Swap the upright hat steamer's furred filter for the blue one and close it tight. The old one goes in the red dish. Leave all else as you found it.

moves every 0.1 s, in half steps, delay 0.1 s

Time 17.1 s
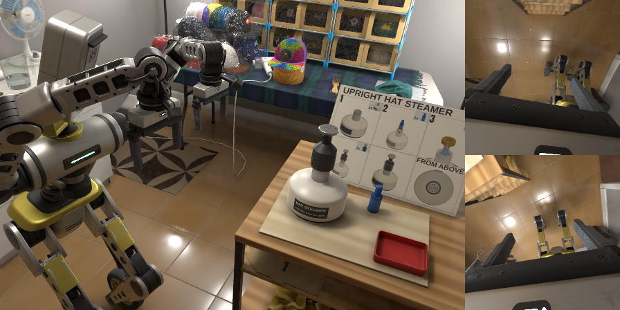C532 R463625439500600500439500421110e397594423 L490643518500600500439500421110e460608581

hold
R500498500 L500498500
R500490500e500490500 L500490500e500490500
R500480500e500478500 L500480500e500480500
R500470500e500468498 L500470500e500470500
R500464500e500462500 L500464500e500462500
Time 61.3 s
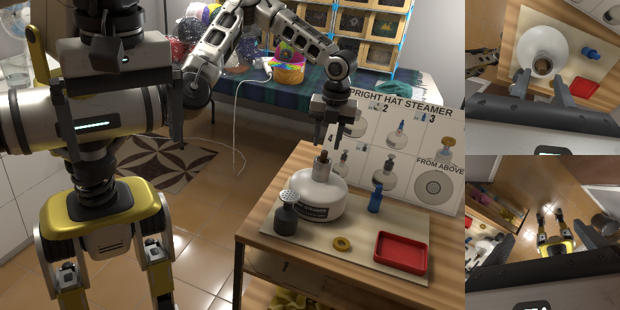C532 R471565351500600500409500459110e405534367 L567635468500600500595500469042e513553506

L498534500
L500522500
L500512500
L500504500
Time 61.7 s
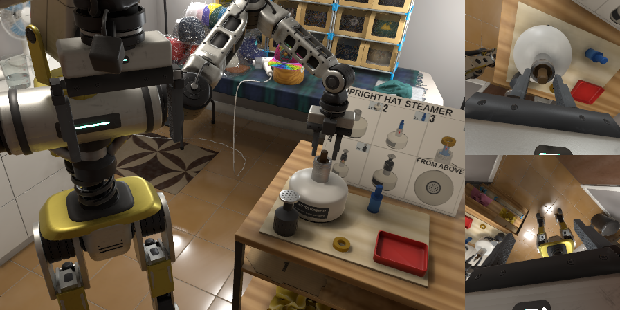C532 R471565351500600500409500459110e405534367 L567641468500600500595500469042e515555506

hold
L500498500500500500460
L500500500500500500460
L500500500500500500463
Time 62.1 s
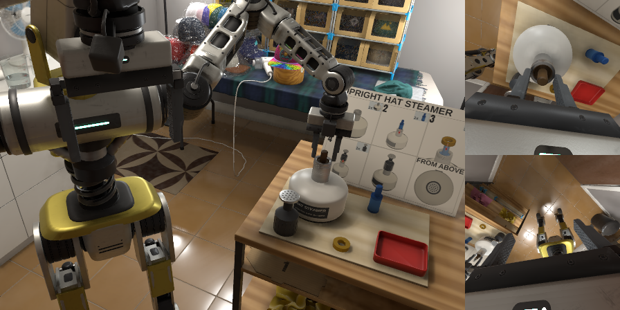C532 R471565351500600500409500459110e405534367 L567642468500600500595500469022e515555506

hold
L500496500
L500478500
L500456500
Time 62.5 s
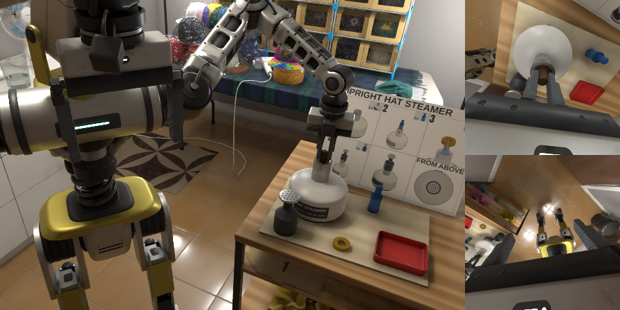C532 R471565351500600500409500459110e405534367 L567641468500600500595500469016e514554506

L500442500
L500438500
L502442498e486502511
L507450493e498516513
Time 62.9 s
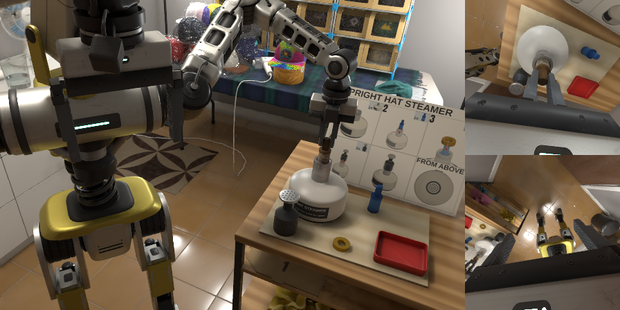C532 R471565351500600500409500459110e405534367 L567628468500600500595500469017e510552507

L520466478e520514498
L531486460
L544508441
L552524429
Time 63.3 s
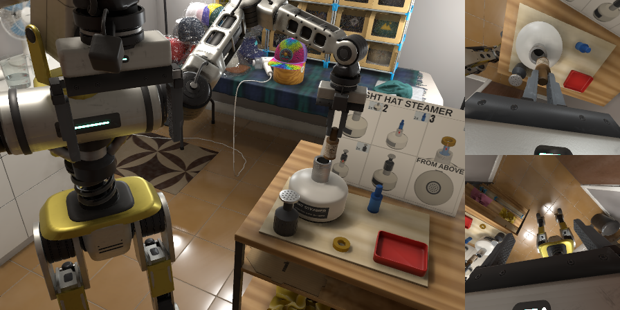C532 R471565351500600500409500459110e405534367 L572623462499600500595501469017e518555504

L555536426
L555542426
L556546428
L556550428
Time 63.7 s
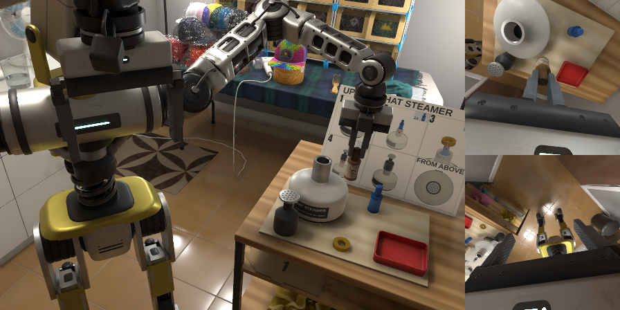C532 R471565351500600500409500459110e405534367 L583629448499600500595501469017e531560496

L554554431
L552556431500502498500
L551556435
L548558442499500496500
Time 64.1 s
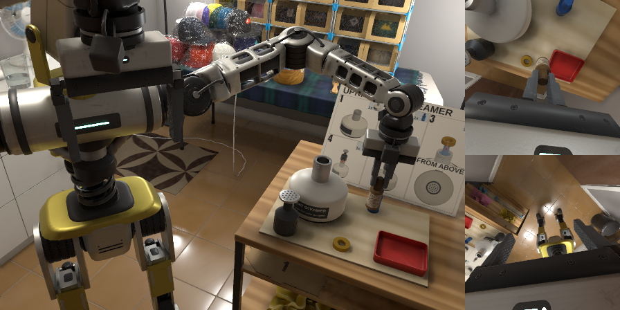C532 R471565351500600500409500459110e405534367 L596642432499600500595501468017e547583481

L540556454e524624445
L529550462
L519536470500500498500
L511530484
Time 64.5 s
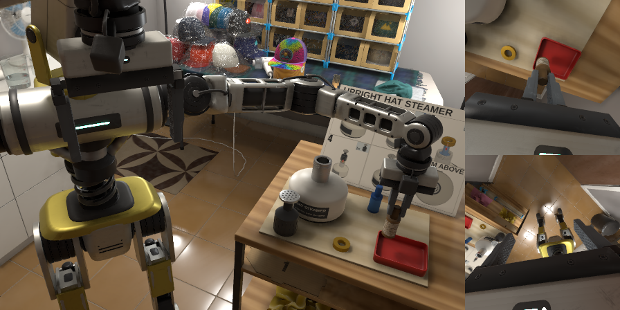C532 R471565351500600500409500459110e405534367 L603654422499600500595500469017e551603471

L507516493
hold
L500500500
hold
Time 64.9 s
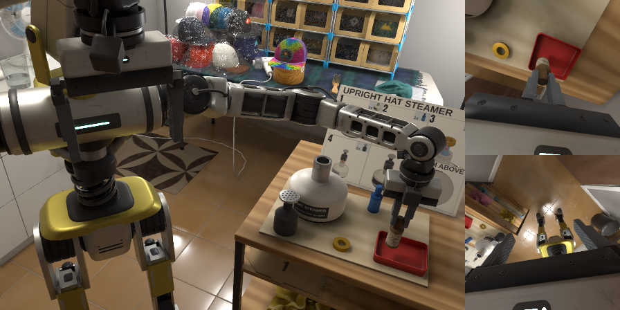C532 R471565351500600500409500459110e405534367 L604657421500600500595500469017e551605469

L500502500
L500520502
L499542506
L499544504
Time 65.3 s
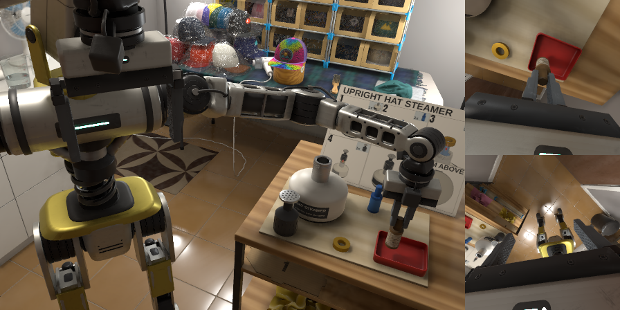C532 R471565351500600500409500459110e405534367 L604660421500600500595500469017e551606470

L500532502
L500516500
L500506500500500500521
hold
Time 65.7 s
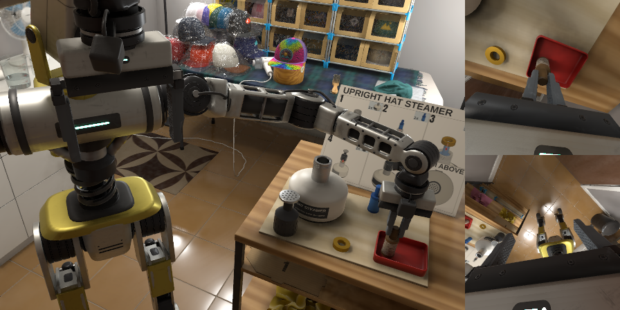C532 R471565351500600500409500459110e405534367 L604666422500600500595500469017e550607470

hold
hold
L500496500
L500478500
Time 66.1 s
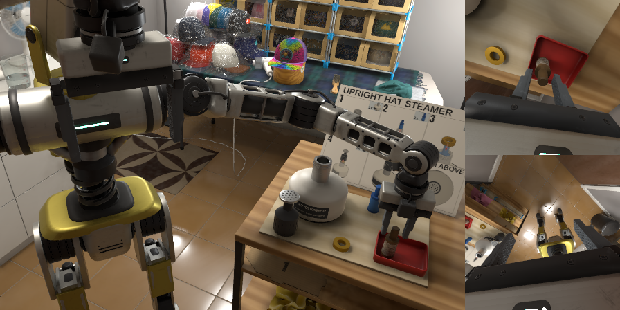C532 R471565351500600500409500459110e405534367 L604666422500600500595500469038e550607470

L500460502
L502454510
L502460520
L505470546
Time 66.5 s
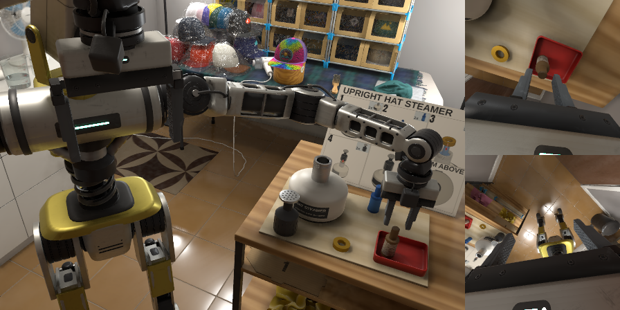C532 R471565351500600500409500459110e405534367 L604657424500600500595500469038e550603472

L507478570500500500504
L510486584
L509492590e484400532
L510496596e484426523
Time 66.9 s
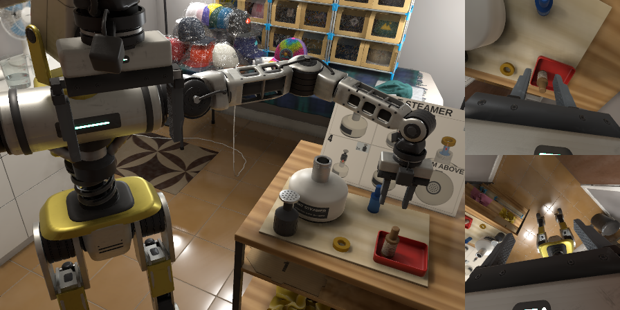C532 R471565351500600500409500459110e405534367 L606654441500600500595500469042e548584481

L511500593e483448519
L510504584
L507506572
L504504556
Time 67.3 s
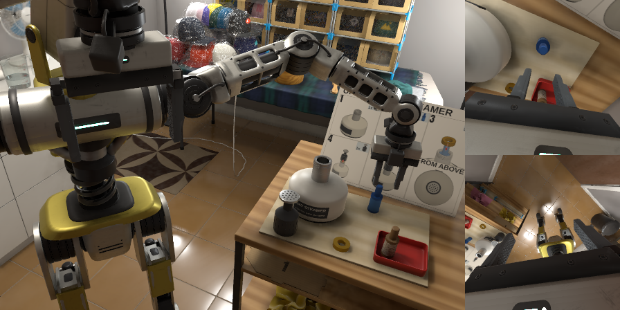C532 R471565351500600500409500459110e405534367 L608654459500600499595500469042e544575485

L504502542
L502502522
L501502508
hold
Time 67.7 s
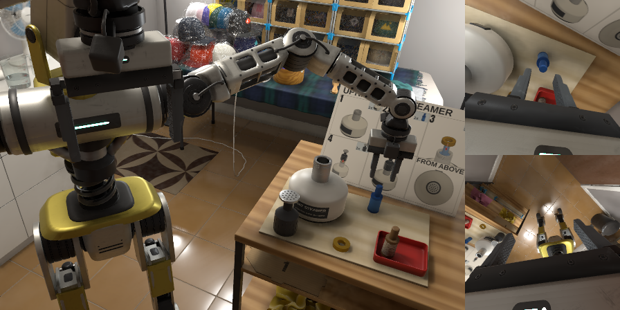C532 R471565351500600500409500459110e405534367 L608654465500600499595500469042e544574486

hold
L502520498
L502538498
L502548498
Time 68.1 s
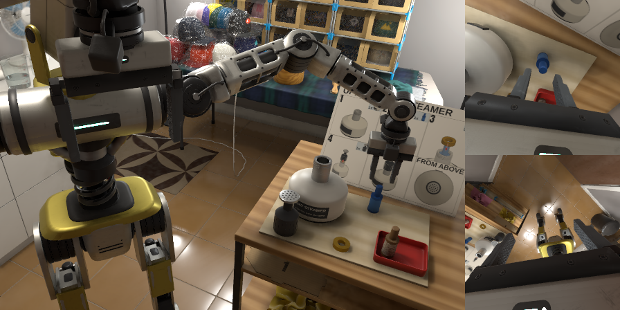C532 R471565351500600500409500459110e405534367 L609659464500600500595500469042e545577485

L502544500
L500534500
L500522500
L500512500
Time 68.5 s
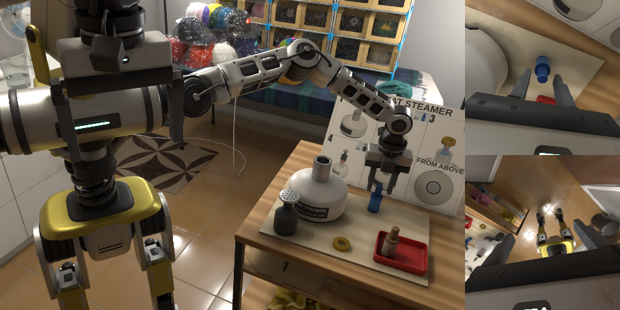C532 R471565351500600500409500459110e405534367 L609666464500600500595500469042e546581484

hold
hold
L500500500500500500460
L500500500500500500460
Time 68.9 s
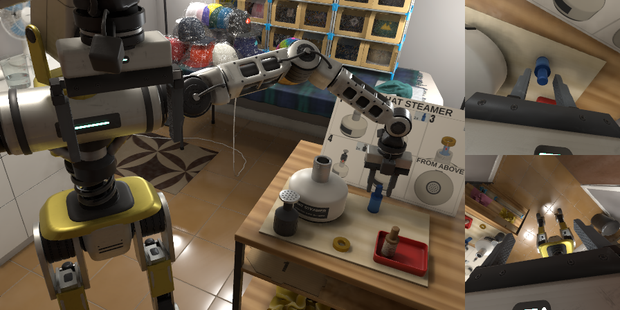C532 R471565351500600500409500459110e405534367 L609667464500600500595500469024e546581484

L500500500500500500476
hold
L500496500
L496474501
L492448500
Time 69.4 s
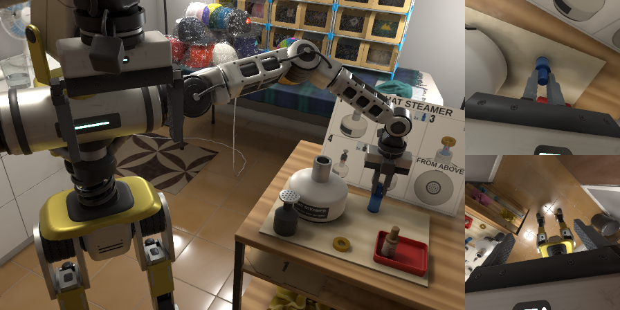C532 R471565351500600500409500459110e405534367 L608665464500600500595500469017e546580484

L478426502
L460414503
L448410506500500502500
L440412507
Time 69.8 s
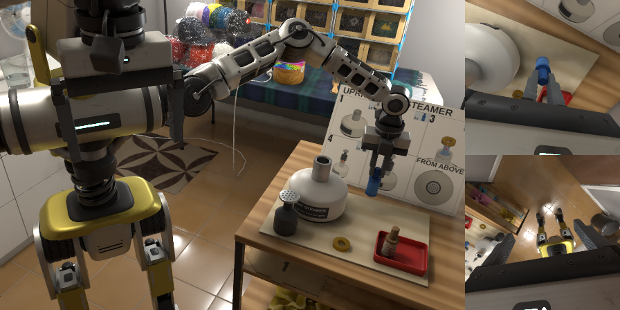C532 R471565351500600500409500459110e405534367 L603650465501600500595499469017e541569487

L436416508
L432418507
L428420507
L426426508
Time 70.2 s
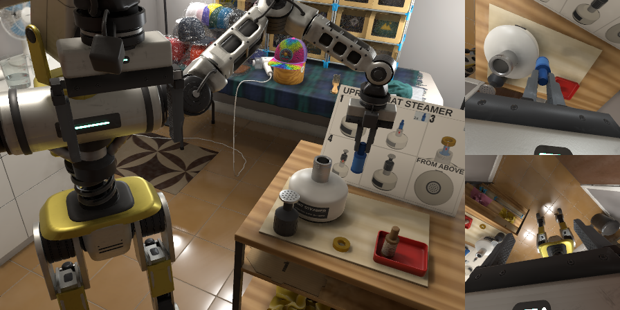C532 R471565351500600500409500459110e405534367 L589632466500600500595500469017e528554493

L426438508e431466531
L428452507e437490542
L438474506e449510544
L450498505e465520539
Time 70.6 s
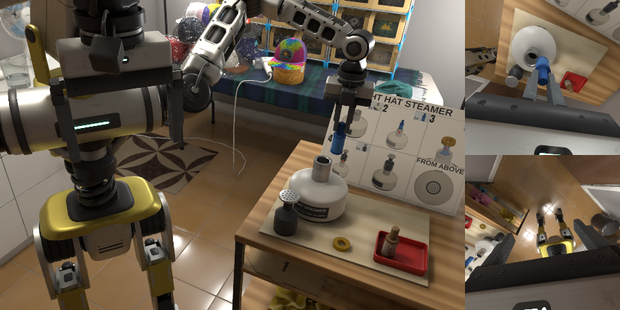C532 R471565351500600500409500459110e405534367 L572619468500600500595500469017e511547503

L470518504e486528531
L486526501e501530524
L496520499e505520513
Le503508504
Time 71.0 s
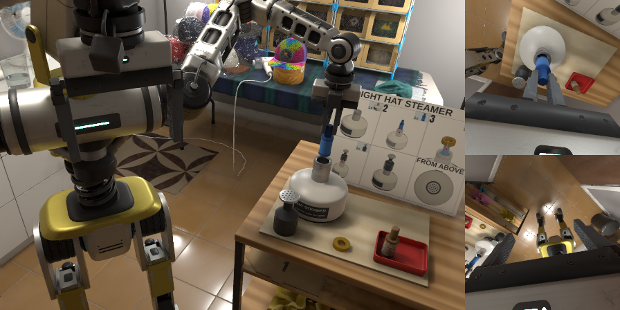C532 R471565351500600500409500459110e405534367 L567623468500600500595500469017e509552508

L500500500
hold
hold
L502506502
L502512502e506516509
